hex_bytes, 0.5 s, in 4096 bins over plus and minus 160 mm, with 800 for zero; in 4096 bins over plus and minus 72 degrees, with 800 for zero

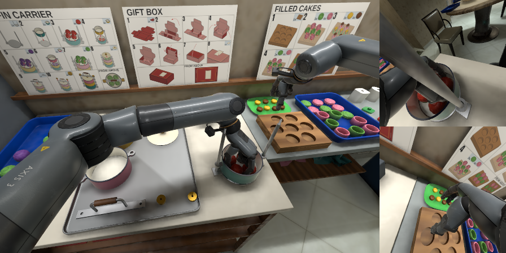R 345 363 537, 0 100 0, 24 0 97, 76, tips 17 0 124, 28 93 125, 6 93 124, -13 40 67. L 158 473 297, -10 98 -18, -90 -1 43, 23, tips 17 -19 124, 26 -73 125, 6 -44 68, -13 -41 61. Base. Head -7 43. Camera 513, 0 69 73, 100 0 0

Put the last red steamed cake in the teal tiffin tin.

8008008008008008003538008008008008008008008008008008008007EF7FC853800800800EAC800800800800800800800800800800800800800800800800800
